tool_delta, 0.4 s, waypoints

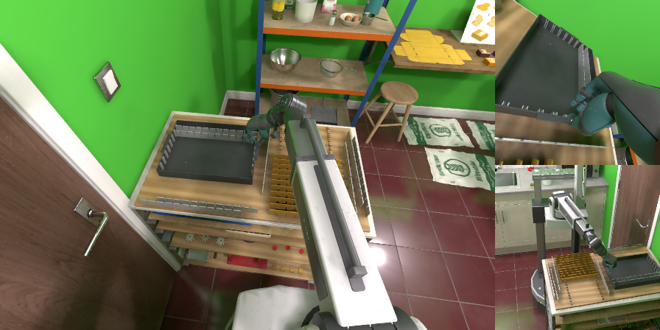R 33 683 621, 0 100 1, -88 0 47, 12, tips 15 34 122, 24 61 123, 6 61 123, -8 32 78, -18 32 70. Base. Head 10 53. Camera 1669, 0 80 60, 100 0 0

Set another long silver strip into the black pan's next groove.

R500455508500501468500t500500500i500500500m500500500r500500499l500500500
